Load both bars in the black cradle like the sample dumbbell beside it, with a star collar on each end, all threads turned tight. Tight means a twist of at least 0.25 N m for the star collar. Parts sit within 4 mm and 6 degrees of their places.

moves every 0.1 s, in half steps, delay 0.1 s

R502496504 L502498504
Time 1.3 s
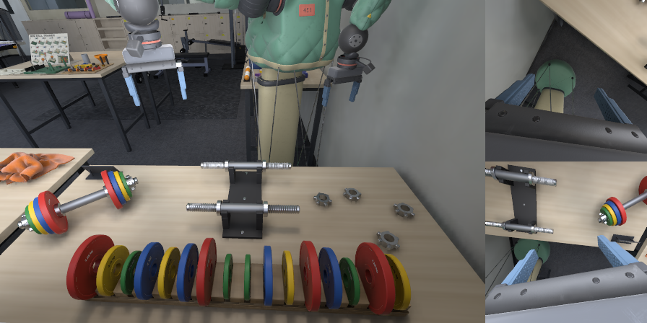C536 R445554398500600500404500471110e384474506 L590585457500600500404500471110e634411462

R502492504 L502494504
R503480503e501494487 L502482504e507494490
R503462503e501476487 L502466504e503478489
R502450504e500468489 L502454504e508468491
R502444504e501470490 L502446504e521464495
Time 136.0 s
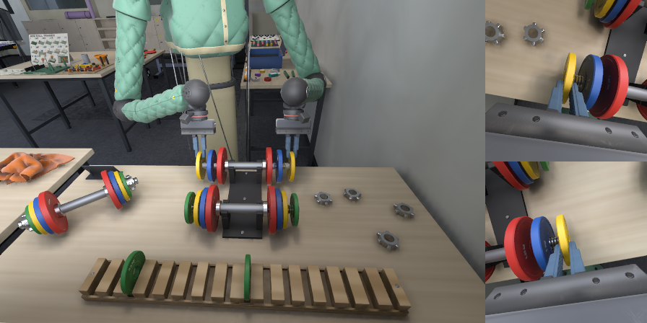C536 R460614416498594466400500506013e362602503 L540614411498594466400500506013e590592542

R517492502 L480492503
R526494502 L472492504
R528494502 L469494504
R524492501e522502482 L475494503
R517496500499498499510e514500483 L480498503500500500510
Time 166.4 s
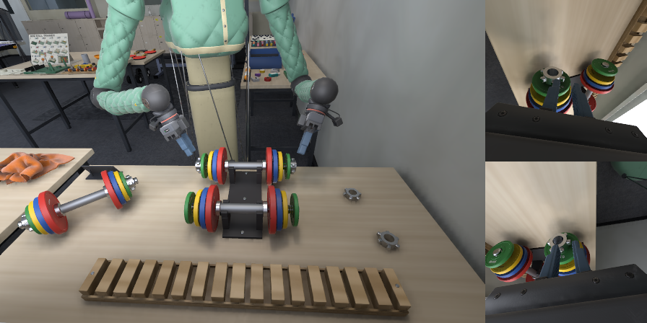C536 R454613423529592473512524596023e339592511 L543607405478585452492449414023e576600551

R523514525477508544500 L484504476518476467500
R516520521480506542500 L495516482512480476500
R509522514484504534500 L500520489505490486500
R503524508488504524500e537516505 L498516493
R500522503493502513500e532516522 L499510499501500499500
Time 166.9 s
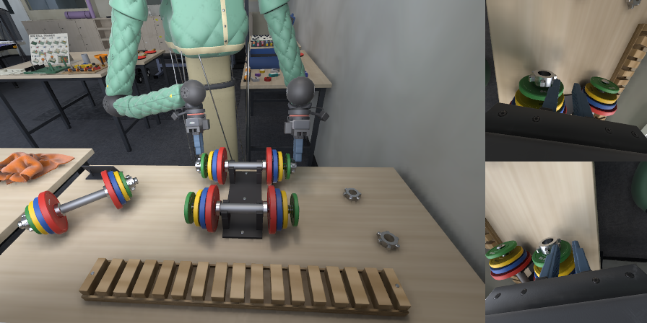C536 R457619426499591459506541591023e351598510 L542611400497590457494457410023e571601540

R500516503e523512525 L499502501
R499510501e512508514
hold
hold
hold
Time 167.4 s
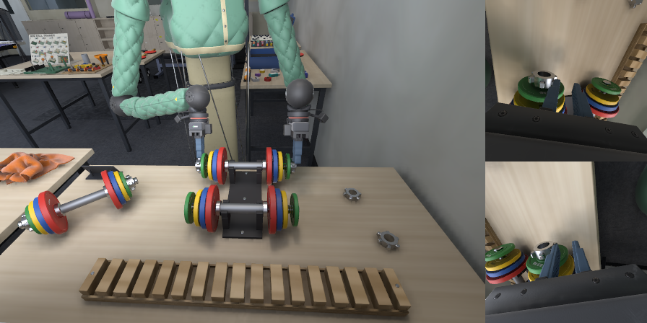C536 R457621426498591458505542591023e354600514 L542612400498591458494458409023e571601540

R496478463 L502516538
R494460425e521502437 L505532576
R495452410e525498422 L505540593
R495456421e522498430 L505534585
R500470486e512500476 L501494534
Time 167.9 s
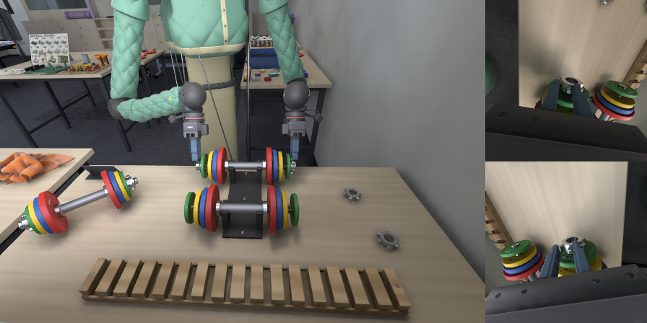C536 R456613409498591458505542591024e358600500 L543619417497591458494458410024e572601559

R506486552e499504524 L495452476500500500500
R507516589e487504557 L494440431
R504540589e483502564 L494454414
R501544554e487500543 L493484432
R500534511e496498513 L496512469
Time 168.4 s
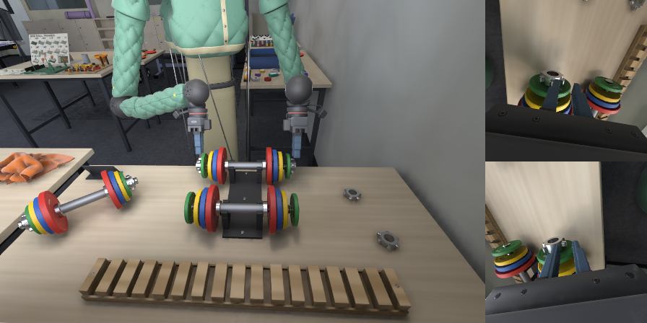C536 R458619426498591458505542591023e355600512 L542610402498591458495458409023e571601541

R498502465e509500473 L501530523
R497472431e520502441 L503536569
R496456414e524500426 L507540592
R495456421e522498430 L506534586
R500468483e511500474 L501494534
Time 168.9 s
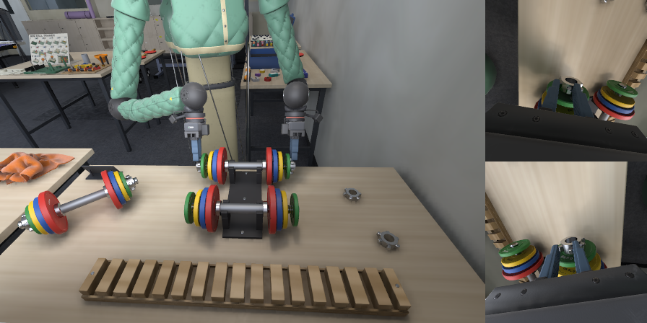C536 R457612408498591458506542591023e358600500 L543619419497591458494458410023e572601559

R504488554e498504526 L494452475
R505516590e489504558 L491440431
R505538590e483502564 L492454415
R503544555e488500544 L494482431
R500534511e496500513 L498512468
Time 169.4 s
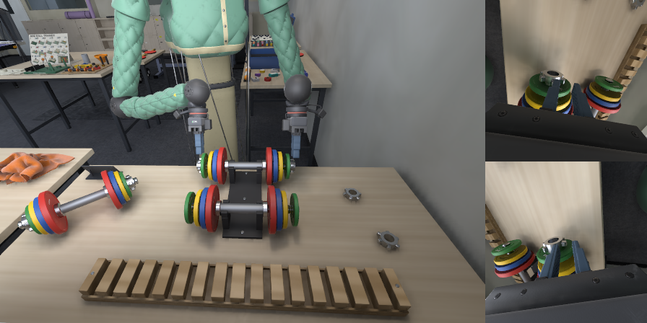C536 R458618426498591458505542591023e355600512 L541610402498591458495458410023e571601541

R498502465e509500473 L501530523
R495472432e518500443 L503536569
R495456415e524500426 L507540592
R495454418e524498429 L507536589
R500468483e513500474 L501494534
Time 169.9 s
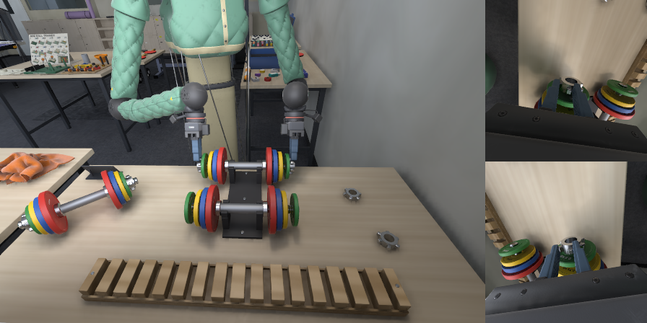C536 R457613409498591458505542591024e359600500 L542619417497590457494457410024e572601559

R504488554e499504524 L495452473
R507516589e489504555 L491442431
R505538590e485502565 L491452414
R501544554e488500544 L494484434
R500534511e496500513 L498512470
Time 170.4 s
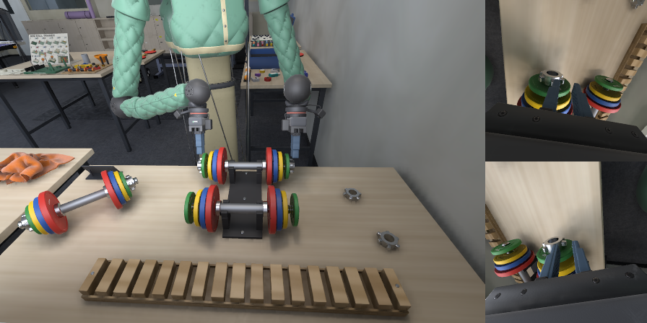C536 R459619426498591458505542591023e356600512 L541610402498591458495458409023e571602541

R498502465e509500473 L501530523
R497472431e517500442 L505536568
R496456414e524500426 L507540592
R495456424e524498431 L505534585
R498468482e512500473 L500494535
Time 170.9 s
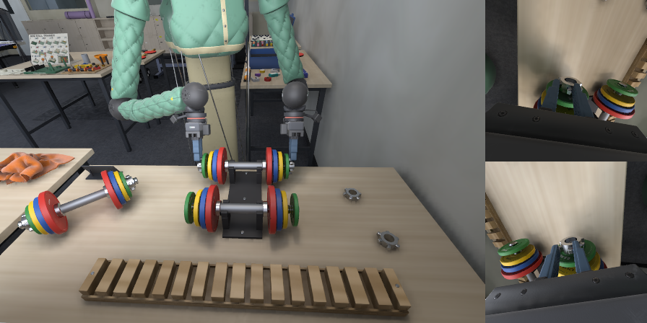C536 R458613409498591458505542591024e359600499 L542619417497590458494457410024e572601559

R506486552e499504524 L495452476
R507516589e489504555 L493442432
R505540590e483502564 L492454415
R503544555e488500544 L493484432
R499536518e496498518 L496508460
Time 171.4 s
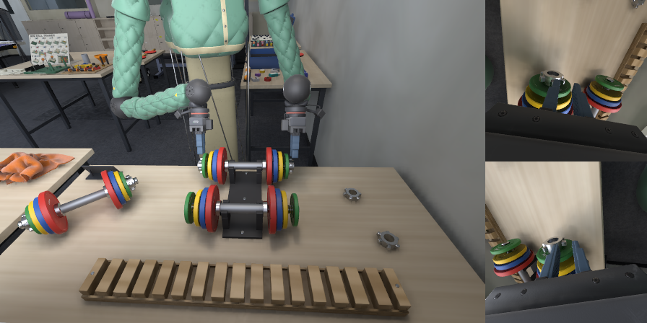C536 R459619426498591458505542591023e356600511 L540610402497591458495458409023e570602541

R499520501e500500503 L498512484
R500506503e503500497
hold
hold
R498480465 L504514540
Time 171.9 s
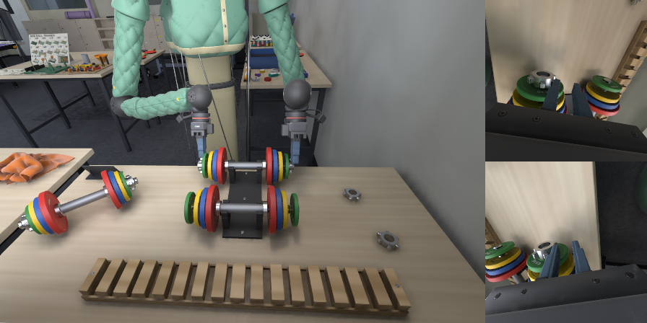C536 R459621426498591458505542591023e355600512 L540612400497591458494458410023e570602540

R495462427e521502437 L505532576e513502579
R496454411499502501500e523500423 L505540593e515498597
R495456418e522498430 L504536586e512496589
R500468483e511500474 L500496535e506498525
R506488555e496504524 L495450476e500502450
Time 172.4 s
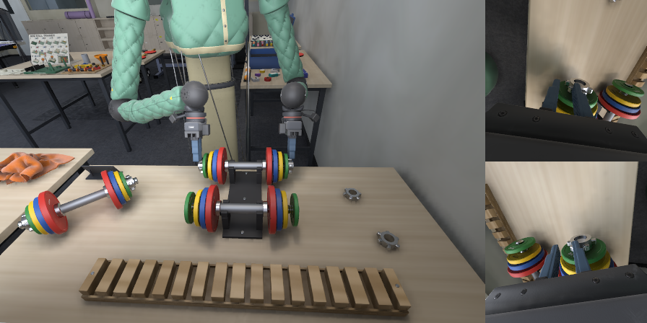C536 R458612410497591458506542590023e360600499 L541618418497590457494457410023e572601559

R507516592e486504558 L491438431e492502404
R504538589e482502566 L491454414e487500391
R501544554e487500543 L493486432e488500423
R500534511 L498512468
R498504465 L502528521
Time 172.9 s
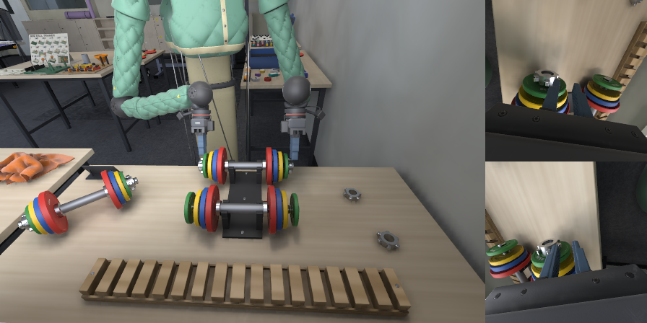C536 R460620426497590458506543590023e356601511 L540611401497591458495458409023e570601540

R495470429e517500444 L505536571
R495456415e521498426 L507540592
R495454421e521498429 L506534586
R501468484e511500474 L500494535
R506488552e499504524 L492452476
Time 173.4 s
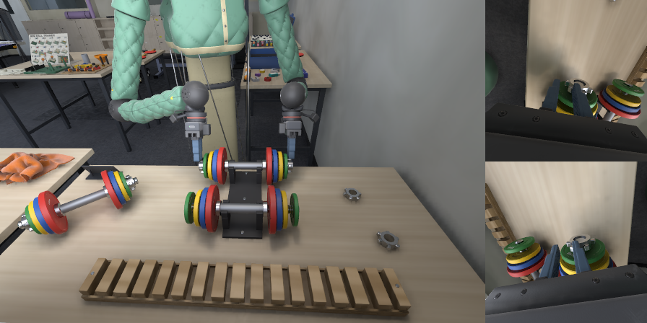C536 R459611412497591458506542590023e360600499 L540616417497590457494457410023e572601559

R507518589e487504557 L491442431
R504538589e483502564 L492454415
R503542555e487500546 L494484431
R500534511e495500514 L498512468
R498504465e506502473 L501530523
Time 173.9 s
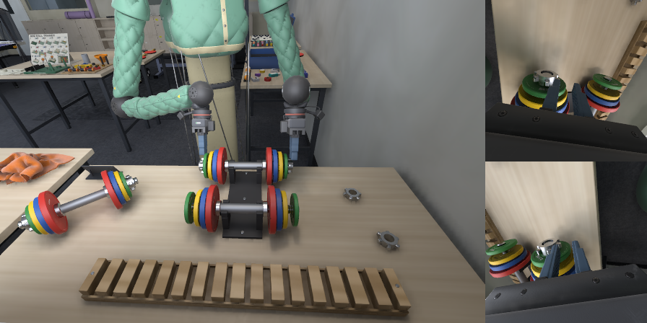C536 R460620425497591458506542590023e357600511 L539612402497591458495458409023e570601540

R495470429e517502442 L505536571
R495454412e522498427 L507540592
R495456421e522498433 L506536586
R500470486e511500477 L501494534
R506488552e498504526 L494450475
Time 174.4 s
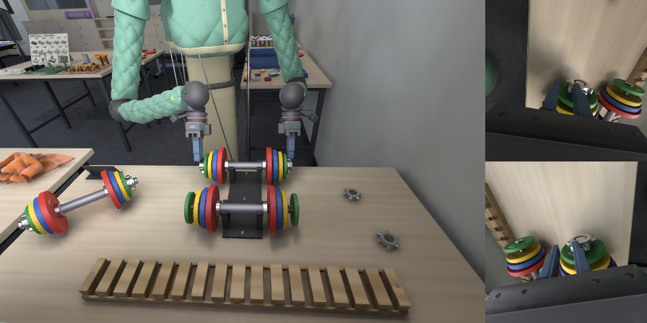C536 R459611412497591458506542590023e360600498 L540616417497590457494457410023e572601559

R508516590e487504557 L491438431
R505538590e482504566 L491454414
R501542554e486502544 L494486434
R499534513e495500514 L498512468
R499504466e505502474 L502530521
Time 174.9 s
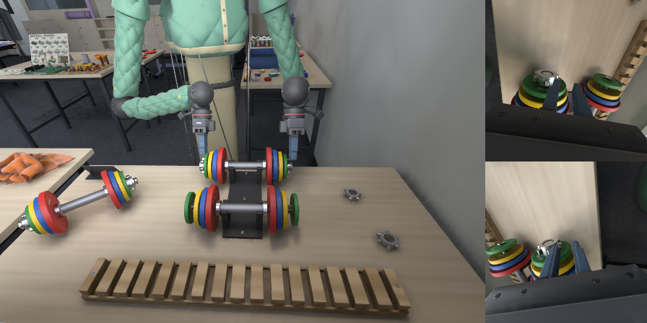C536 R460620425497591458506542590023e357601511 L539612402497591458495458409023e570602540

R497470431e518500443 L505536571
R495456412e524498429 L507540592
R494458422e521498434 L505534585
R500468483e511502474 L500494535
R506486552e499504524 L494450475
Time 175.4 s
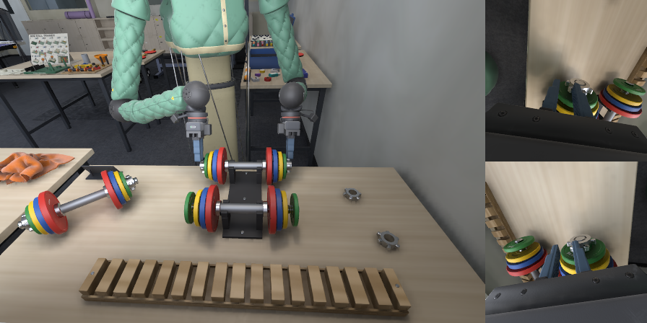C536 R460611410497591458506542590023e361600498 L539618418497590457494457410023e572602559

R507516589e487504557 L491440431
R505540590e482504566 L491454414
R503544555e486502544 L495486432
R501536520e493500519 L499508460
R500520503 L498510484
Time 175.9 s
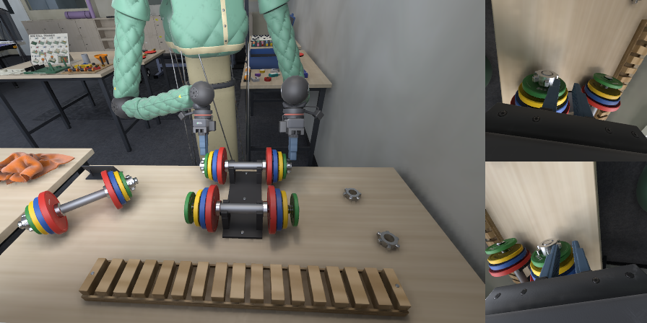C536 R461621426497591458506542590023e357601511 L538611400497591458495458409023e569602540

L499502499
R500498503
hold
R498494496 L500500508
R496480463 L501516540
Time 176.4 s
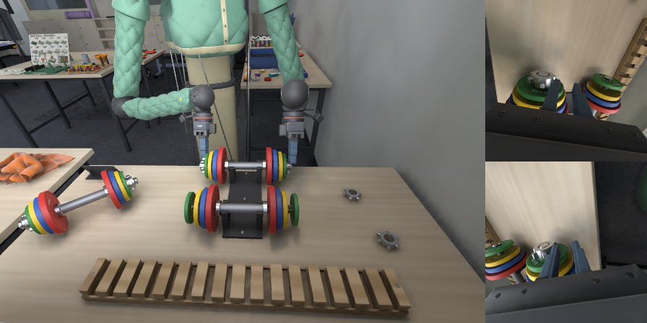C536 R461620425497591458506542590023e357601511 L538612402497591458494458410023e569602540

R495464429e515500440 L503532575e512502577
R495456412e519496425 L504540592e515498597
R495458421e519496433 L505534585e512496586
R501470484499500499500e511500477 L501494534e506498522
R506486552e499504524 L495452476e499502452
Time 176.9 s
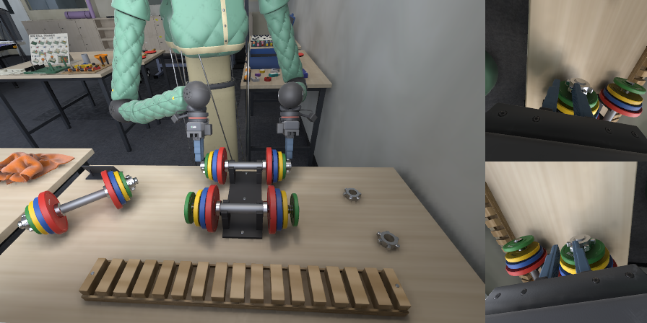C536 R460611412497591458506542590023e361600498 L539616417497590457494457410023e572601559

R507516592e487504557 L493440429e490502403
R505538588e483502561 L492454415e487500394
R501544554 L493484432e488500423
R499536513 L496512466
R498504465 L501530523
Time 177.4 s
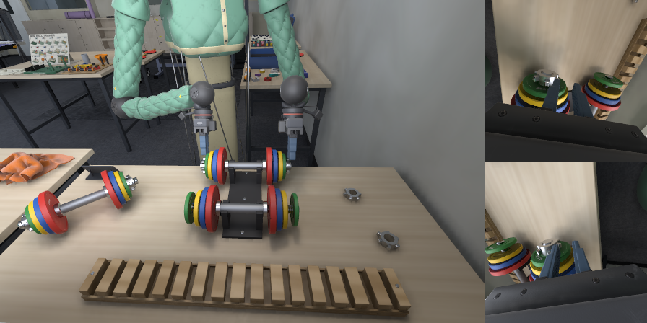C536 R461620425497590457506543590023e357601510 L538612402498591458495458409023e569602540

R497470431e520500441 L505536571
R496454414e522498424 L507540592
R495454418e521496429 L505536588
R500468483 L501494537
R506488555 L495450473
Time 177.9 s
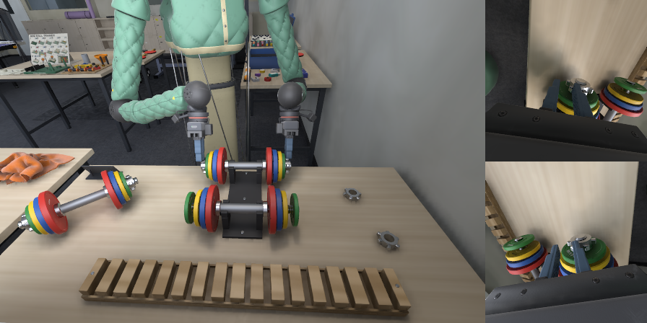C536 R461611412497591458506543590023e361600498 L538616417497590457494457410023e571602559

R507516589e487504554 L491440431e495502404
R505538590e480502559 L491454414e493498391
R501544554 L495486432
R499536513 L496512466
R498504468 L501528523
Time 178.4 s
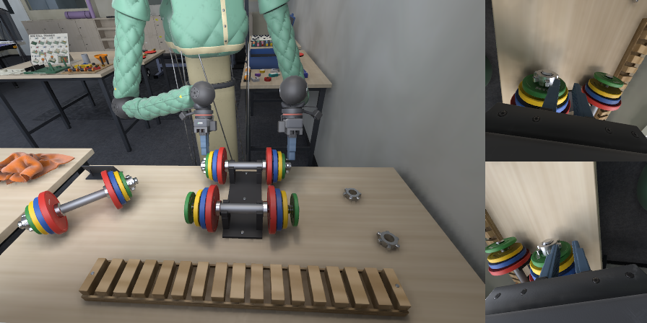C536 R462620424497590457506543590023e358601510 L537612402497591458495458409023e569602540

R497470431e518498440 L505536571
R495456412e521496420 L507540592
R494456420e521496429 L505536585
R500468483e513500474 L501496537
R507488554e499504524 L495450476
